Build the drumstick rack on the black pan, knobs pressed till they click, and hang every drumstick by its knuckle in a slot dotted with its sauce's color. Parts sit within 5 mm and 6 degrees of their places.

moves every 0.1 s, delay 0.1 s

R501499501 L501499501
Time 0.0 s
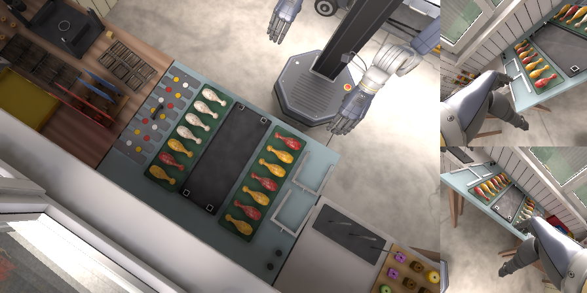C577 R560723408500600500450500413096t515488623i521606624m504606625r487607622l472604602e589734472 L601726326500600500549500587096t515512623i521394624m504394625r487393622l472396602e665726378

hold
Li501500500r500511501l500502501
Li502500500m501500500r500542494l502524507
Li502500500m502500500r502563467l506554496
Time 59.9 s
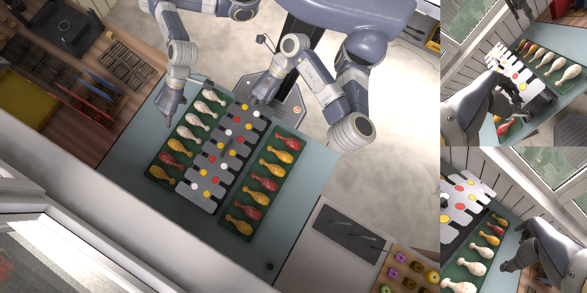C577 R463724328500600500447500415059t515497625i515597626m506543574r490540566l479539560e445693420 L533733346500600500567500574017t515471624i524439625m506438625r490457556l478458551e588679297

hold
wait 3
R503499499 L502500499
hold
hold
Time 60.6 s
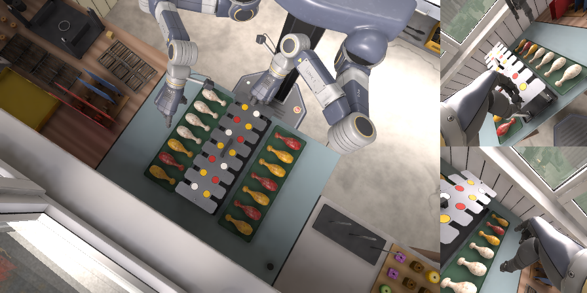C577 R463724327500600500447500415059t515497625i515597626m506543574r490540566l479539560e445693419 L534733346500600500567500574017t515471624i524439625m506438625r490457556l478458551e589679297

hold
L501504501
L501509501
L501509501
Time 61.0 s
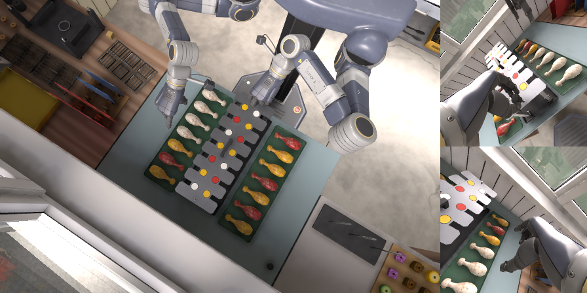C577 R463724327500600500447500415059t515497625i515597626m506543574r490540566l479539560e445693419 L534735346500600500567500574017t515471624i524439625m506438625r490457556l478458551e588680297

L502507500
hold
L501501501
L501500501
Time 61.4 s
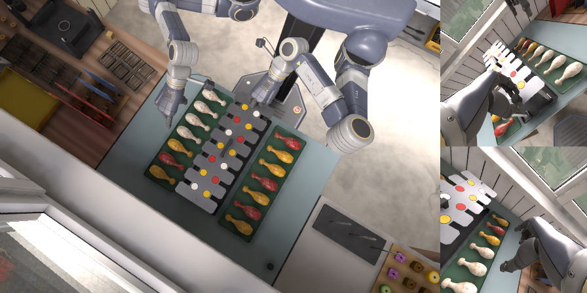C577 R463724327500600500447500415059t515497625i515597626m506543574r490540566l479539560e445693419 L534737346500600500567500574017t515471624i524439625m506438625r490457556l478458551e588681297

hold
hold
Rt517509501i501508498m500500506r500499501
Rt545533495i504525490m498510531r499500517l500499504
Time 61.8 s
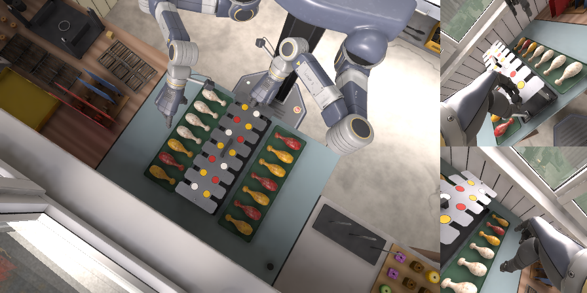C577 R463724327500600500447500415057t525501626i516602624m506543578r490540567l479539560e445693419 L534737346500600500567500574017t515471624i524439625m506438625r490457556l478458551e588681297

Rt557561479i508535481m497553551r496527548l496508529
Rt538579460i509532479m498597529r491578546l488542544
Rt500575455i507519485m500597495r493598515l479576524
Rm502559476r496576484l484574496
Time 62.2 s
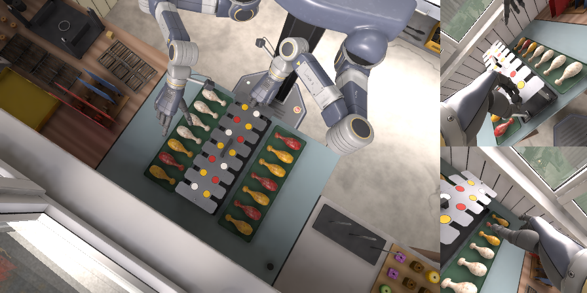C577 R463724327500600500447500415037t571589584i525638603m504643612r482625614l462595603e445693419 L534737346500600500567500574017t515471624i524439625m506438625r490457556l478458551e588681297

Rt483523485i502506493l494544482
Rt491509494m500505494r500511490l501511491
R502500501500499500500t494504498r500504496l501504495 Lt500490497i499504499m500505498
R506502503499496500500t496502500m500501499 L501501501t500496499i500501499m500502499
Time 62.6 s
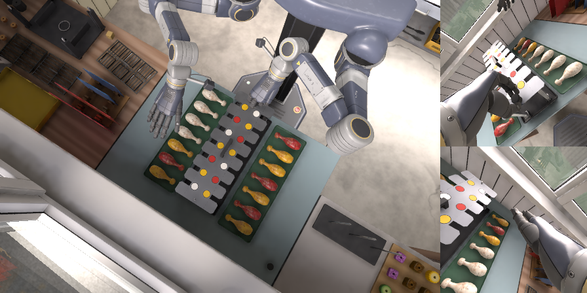C577 R463724327500600500447500415030t558603574i527643597m504653602r482644598l461620588e445693419 L534737346500600500567500574017t515471624i524439625m506438625r490457556l478458551e588681297

R511503506497493499500 L501503501t500501500i500499500m500499500
R517505510496489499500t499500500 L501503501t500502500i500498500m500498500
R522507513495486499500 L501499500t500503500i500497500m500497500
R524508514494484499500 L501489500t500504500i500496500m500496500
